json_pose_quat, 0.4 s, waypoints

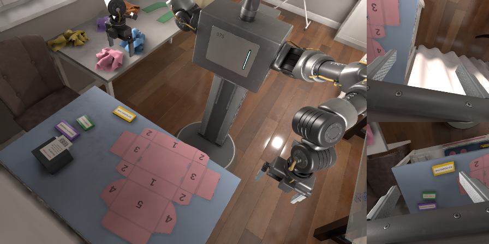R 330 -450 344, 0 0 -100, 0 100 0, 110. L 565 387 355, 0 0 -100, 0 100 0, 110. Base. Camera 981 230 1016, -55 -26 -79, -54 84 10
{"right": {"position": [0.330, -0.450, 0.344], "rotation": [0.001, 0.000, -1.000, 0.001], "gripper": 0.110}, "left": {"position": [0.565, 0.387, 0.355], "rotation": [0.000, 0.000, 1.000, -0.001], "gripper": 0.110}, "base": [0.000, 0.000, 0.000]}

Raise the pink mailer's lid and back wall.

{"right": {"position": [0.329, -0.453, 0.344], "rotation": [0.000, 0.000, -1.000, 0.000]}, "left": {"position": [0.565, 0.385, 0.356], "rotation": [0.000, -0.001, 1.000, 0.000]}, "base": [0.000, 0.000, -0.080]}
